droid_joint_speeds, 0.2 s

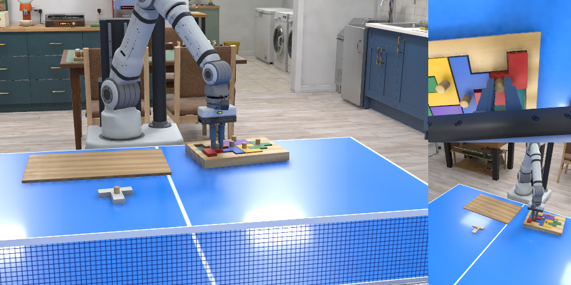R joints -36 24 110 1 46 25, 455 286 72, 0 1 -100, 18 -98 -1, 13. Torso joints 405. Camera 2318 -30 581, -95 16 -26, 16 99 0

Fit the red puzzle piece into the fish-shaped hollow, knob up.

[0.00, 0.04, 0.01, 0.00, -0.05, 0.00, 1.00, 0.000]
